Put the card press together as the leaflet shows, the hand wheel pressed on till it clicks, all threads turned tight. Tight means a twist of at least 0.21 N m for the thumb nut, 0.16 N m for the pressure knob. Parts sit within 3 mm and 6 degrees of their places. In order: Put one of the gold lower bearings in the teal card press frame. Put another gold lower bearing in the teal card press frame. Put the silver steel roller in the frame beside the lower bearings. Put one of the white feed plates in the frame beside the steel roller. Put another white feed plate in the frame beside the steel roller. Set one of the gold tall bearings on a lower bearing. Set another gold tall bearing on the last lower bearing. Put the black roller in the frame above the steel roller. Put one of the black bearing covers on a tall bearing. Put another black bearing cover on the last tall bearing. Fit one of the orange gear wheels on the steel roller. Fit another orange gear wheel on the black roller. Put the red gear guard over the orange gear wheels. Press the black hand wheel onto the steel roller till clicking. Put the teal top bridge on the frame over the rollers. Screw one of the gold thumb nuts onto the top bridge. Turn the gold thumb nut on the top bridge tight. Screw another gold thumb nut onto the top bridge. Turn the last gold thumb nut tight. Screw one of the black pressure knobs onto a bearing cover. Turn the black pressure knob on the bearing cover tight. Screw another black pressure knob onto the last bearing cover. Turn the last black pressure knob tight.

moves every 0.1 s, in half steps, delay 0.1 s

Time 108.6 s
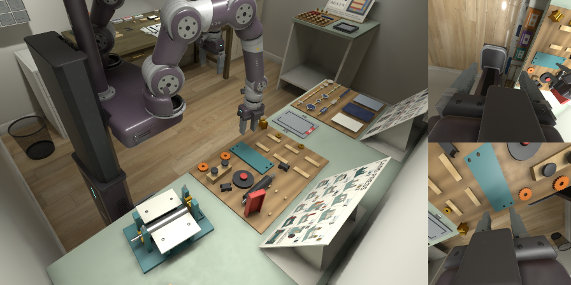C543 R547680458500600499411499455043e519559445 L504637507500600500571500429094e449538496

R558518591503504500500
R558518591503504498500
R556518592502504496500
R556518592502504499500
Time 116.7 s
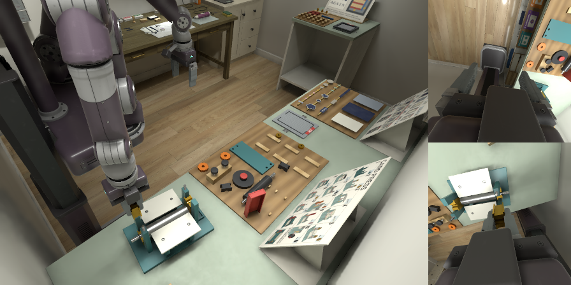C543 R453658344501600501418501443023e448532363 L477636479501600500570500429094e423538469

R505496506498500501500
hold
hold
hold
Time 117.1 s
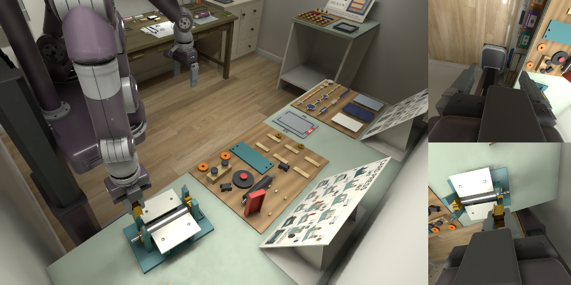C543 R454657345500600500418500443023e448532363 L478637480500600500570500429094e423538469

hold
hold
hold
hold
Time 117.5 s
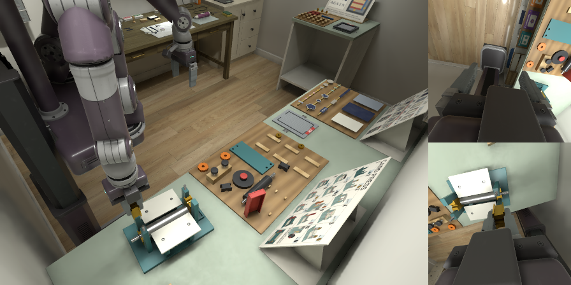C543 R454657344501600500418501443023e448532363 L478636480500600500570500429094e423538469

R503526500
R504552499498500501500
R502552499e518546460 Le500498500
R500540500e508540487 Le500496500
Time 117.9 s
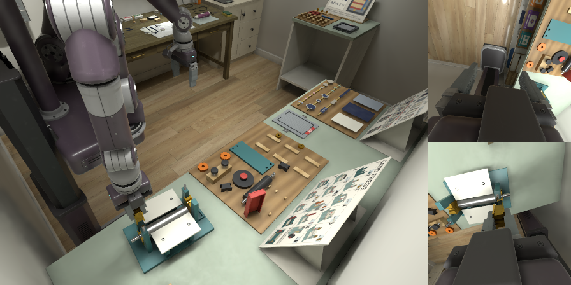C543 R455668344500600500418500443023e451540355 L478636479501600500570500429094e423538469

R500520503e503524500
Re502506503
hold
hold
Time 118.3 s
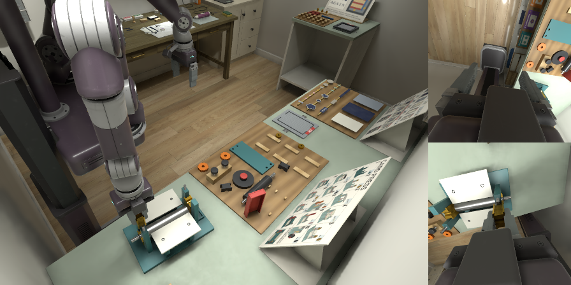C543 R455669345500600499418500443023e451542355 L478636480501600500570500429094e423538469

hold
hold
hold
R500496503
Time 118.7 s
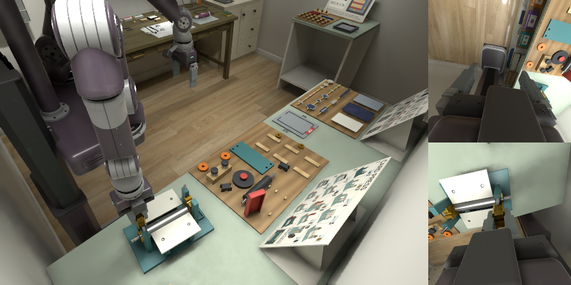C543 R455669344500600499418500443023e452542355 L478636480500600500570500429094e423538469

hold
hold
hold
R498500501
R498502501e499508508 Le500498500
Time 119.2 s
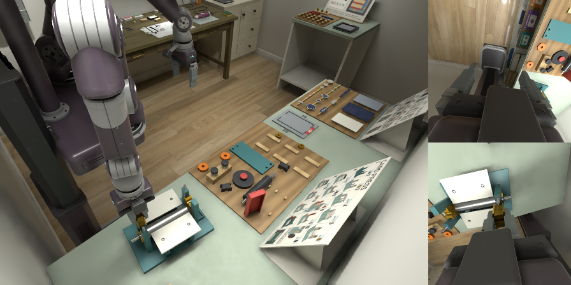C543 R455670344500600499418500443023e452543354 L478636480500600500570500429094e423538469

R498504501e498510511 Le500496500
R497504502e499508506
R497506500
R498506501
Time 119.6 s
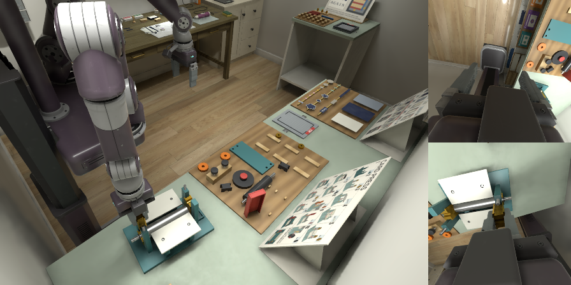C543 R455671344500600499418500443023e451545355 L478637480500600500570500429094e423538469

R498504501
hold
hold
hold
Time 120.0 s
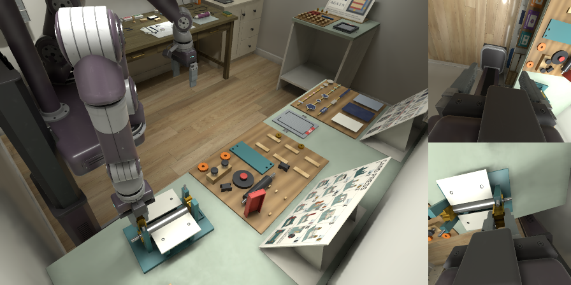C543 R455672344500600499418500443023e452545355 L478636480500600500570500429094e423538469

hold
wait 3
R497520502e499524508 Le500498500
R497540502498500501500e499546508 Le500496500
R498544501e501548504 Le502496499
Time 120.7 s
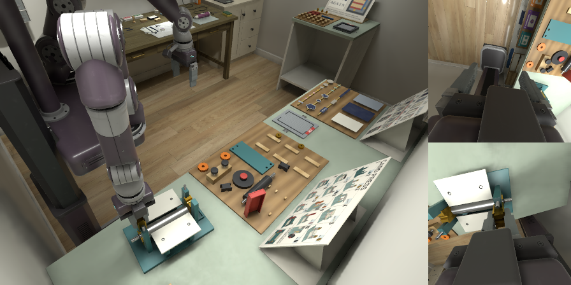C543 R455677345500600499418500443023e451551355 L478636480500600500570500429094e423537469

R498542501e502546503 Le503498500
R498534501e500538503 Le503500500
R498526501e500528503 Le501500502
R498520501e500524503 Le501500502
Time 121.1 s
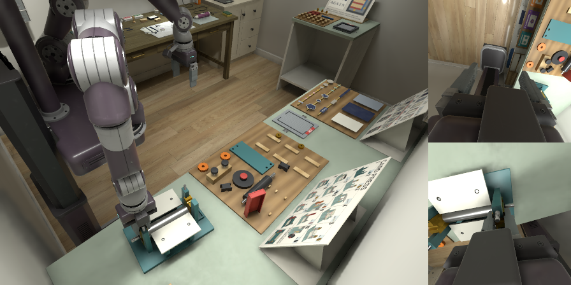C543 R455686345500600499418499443023e452559355 L478636480500600500570500429094e424537469

R498516501e499520498
R498506501e500510497
Re499502498
hold
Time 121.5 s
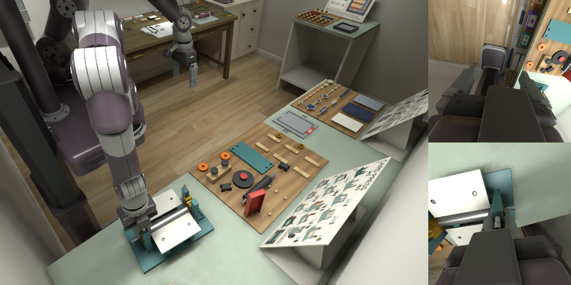C543 R455689345500600499418499443023e452562355 L478636480500600500570500429094e423537469

hold
R498498501500500500510
hold
hold
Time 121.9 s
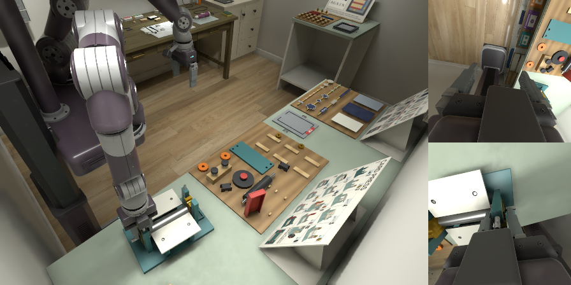C543 R455689345500600499418499443033e452562355 L478636480500600500570500429094e423537469

hold
R498492501
R498456501
R498418504
R500400507
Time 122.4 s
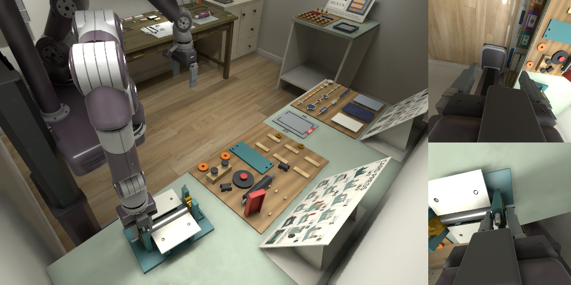C543 R455679345500600499418499443033e451552356 L478636480500600500570500429094e424537469

R508402514500504500500e509404506 Le500502500
R530424538503516500500e521426536
R551452560505526504522e528460566
R563476576504530505500e537482565
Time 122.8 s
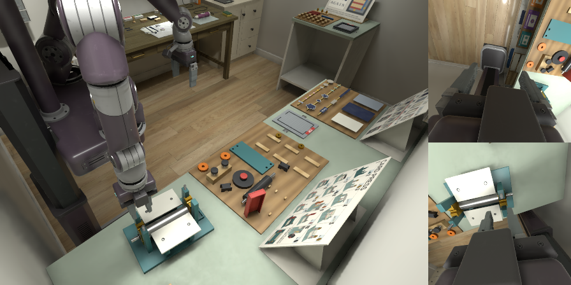C543 R462662352498600499412498453044e455536367 L478636480500600500570500429094e424537469

R567494585504532502500e549496544
R568500584506532501500e554500537
R568502584506534501500e554504537
R570500583506534501500
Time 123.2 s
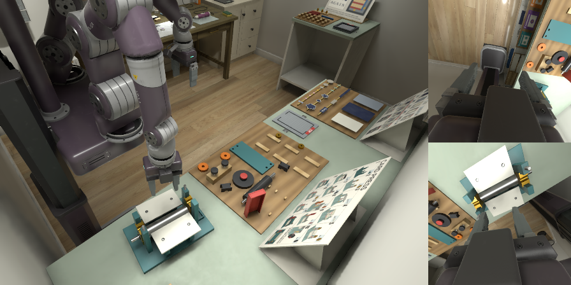C543 R475661368495600501404495473055e465536377 L478637480500600500570500429094e423537469

R570498583507534502500
R573502580507534502500
R577510572504536502500
R584522555504536502500
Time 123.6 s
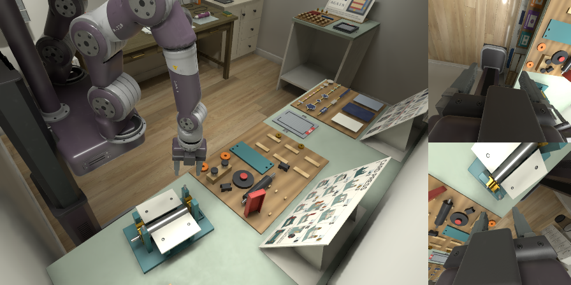C543 R493663386492600504400492503055e478538387 L478637480500600500570500429094e423537469

R590534538505536504500
R593542526504536505500
R593546519501534504500
R592548517501534504500
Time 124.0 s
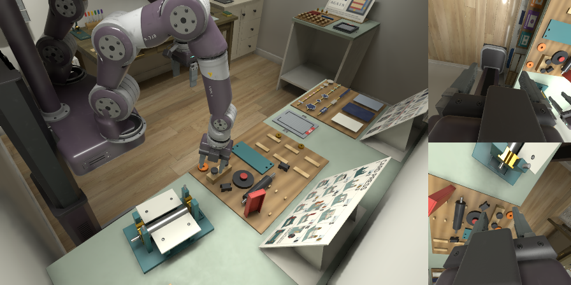C543 R511671392489599507404487526055e494550389 L478637480500600500570500429094e423537469

R591548516502534503500
R591548516502534503500
R592550515501534504500
R592550515500534503500
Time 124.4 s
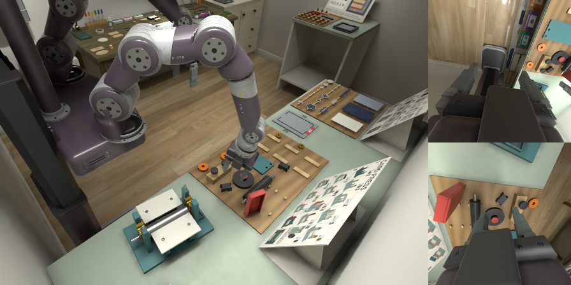C543 R531682396486598511415482549055e507566390 L478637480501600500570500429094e423537469

R588548515500534503500
R577542514500528503500
R560532511501522502500
R533516508502514499500
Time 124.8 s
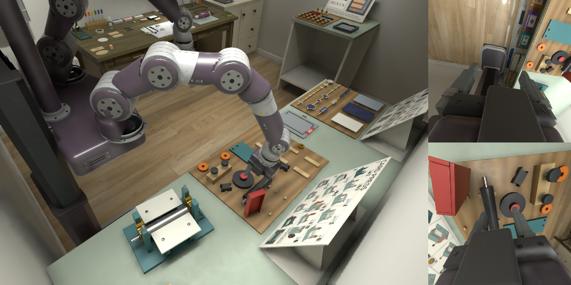C543 R549692399484598514429479567055e515582391 L478637480500600500570500429094e423537469

R510504503
hold
R497498500499500498500
hold
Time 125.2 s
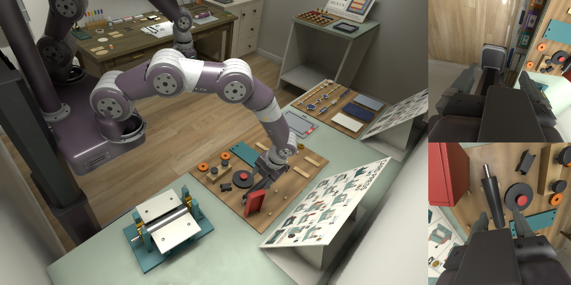C543 R552694399485598515432479570055e516584391 L478636480500600500570500429094e423537469

hold
hold
hold
R496496498
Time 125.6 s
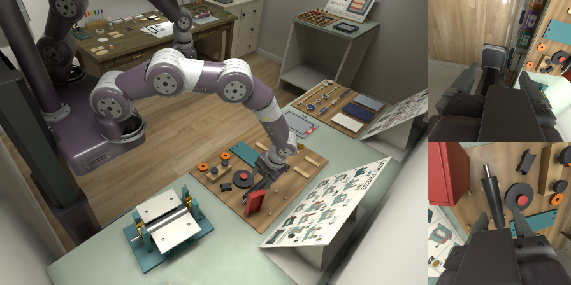C543 R552694399485598515432479570055e516584391 L478637480500600500570500429094e423537469

hold
hold
hold
R496524501
R496550501
